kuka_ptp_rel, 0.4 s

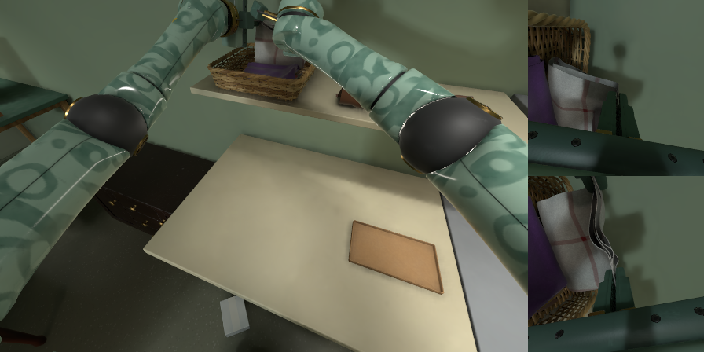R joints 95 -5 -67 44 24 -63 -7, 783 -12 1296, 99 -3 -16, 15 -6 99, 3. L joints 90 6 -39 37 60 -37 -86, 824 104 1298, 91 -38 -16, 15 -6 99, 3. Torso joints 369. Base. Head 6 46. Camera 136 8 1406, 69 7 -72, 10 -99 0

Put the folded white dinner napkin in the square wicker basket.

R: PTP_REL {A1 1.88, A2 -0.56, A3 3.38, A4 -1.49, A5 14.10, A6 -5.45, A7 -5.11}
R: GRIP(0.0)
L: PTP_REL {A1 3.13, A2 -0.54, A3 -0.61, A4 -0.73, A5 1.15, A6 -14.93, A7 8.51}
L: GRIP(5.0)
